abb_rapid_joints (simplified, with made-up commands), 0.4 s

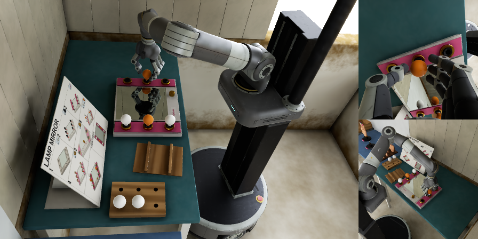R joints -12 64 -75 115 49 78 98, 411 -331 937, 0 0 -100, -81 58 0, 50, tips 0 -37 176, 30 33 178, 0 36 178, -30 33 178. Torso joints 813. Base. Camera 745 837 1923, -29 -62 -73, -94 31 11
MoveAbsJ [-11.8,63.5,-74.6,115.4,48.6,78.2,97.8], v10, fine, tool0;
g_MoveTo 49.5;
Set_thumb [0.0,-36.7,175.9];
Set_index [30.3,32.8,177.5];
Set_middle [0.0,36.2,178.1];
Set_ring [-30.3,33.1,177.7];
Set_torso [812.6];
Set_base [0.0,0.0,0.0];

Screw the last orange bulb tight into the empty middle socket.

MoveAbsJ [-7.5,52.5,-64.8,115.6,42.7,65.2,54.9], v150, fine, tool0;
g_MoveTo 48.1;
Set_thumb [0.0,-36.2,175.9];
Set_index [30.3,34.2,178.3];
Set_middle [0.0,35.2,177.9];
Set_ring [-30.3,34.2,177.8];
